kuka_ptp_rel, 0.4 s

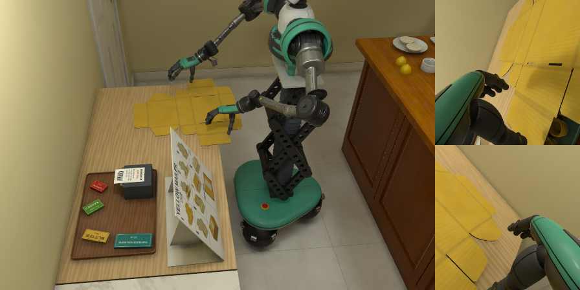R joints 39 57 -69 107 0 -34 64, 518 -168 947, 39 6 -92, 86 34 39, 96, tips 15 -12 123, 21 106 124, 4 106 125, -13 107 122, -28 104 102. L joints 7 72 -57 134 -20 -52 57, 357 215 933, 39 26 -88, -84 50 -23, 87, tips 15 3 125, 21 -97 126, 4 -100 125, -12 -98 122, -28 -99 105. Torso joints 398. Base. Camera 501 1681 2126, -7 -75 -66, -100 9 0

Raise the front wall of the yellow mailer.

R: PTP_REL {A1 12.55, A2 1.08, A3 -12.52, A4 -1.20, A5 20.20, A6 9.17, A7 -20.22}
L: PTP_REL {A1 -12.26, A2 5.33, A3 -0.04, A4 -0.28, A5 -35.67, A6 8.31, A7 31.92}
L: GRIP(68.8)
L: SET_thumb({thumb_x 0.1, thumb_y -16.9, thumb_z 0.5})
L: SET_index({index_x 0.0, index_y 10.3, index_z 0.9})
L: SET_middle({middle_x 0.0, middle_y 4.9, middle_z -0.2})
L: SET_ring({ring_x 0.1, ring_y 5.1, ring_z 0.0})
L: SET_little({little_x 0.9, little_y 6.6, little_z 2.7})
